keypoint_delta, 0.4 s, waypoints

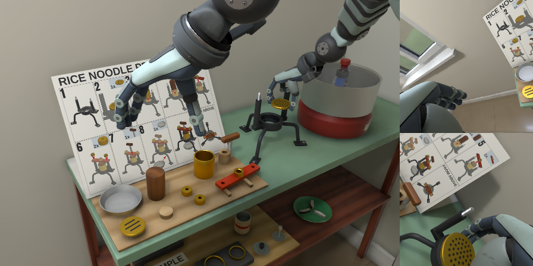R 235 424 870, -1 100 0, -73 0 69, 51, tips 13 8 105, 20 72 106, 5 71 105, -8 35 50. L -43 227 401, 0 100 0, 95 0 -32, 81, tips 13 10 103, 18 -89 104, 3 -89 105, -11 -90 102. Base. Camera 582, 1 52 86, 100 -2 0

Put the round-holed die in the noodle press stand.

R482534543486501508513501492t500506500i500499500m500496499r500500500 L499500500 B500500500
